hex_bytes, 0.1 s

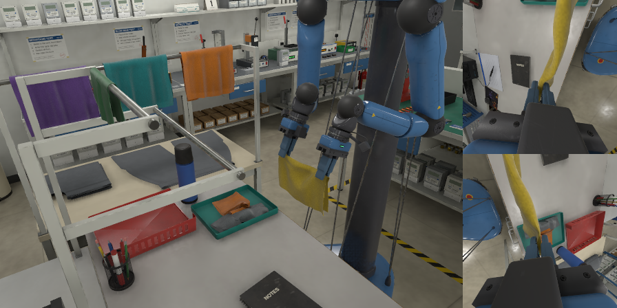R 161 541 1067, -36 91 -21, -78 -41 -47, 10. L 257 541 905, -36 91 -21, 78 41 47, 10. Base. Camera 834, -2 45 89, 100 5 0

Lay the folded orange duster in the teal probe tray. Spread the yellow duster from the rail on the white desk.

7FF7F5806800800800F077FF80C804800800800F06800800800
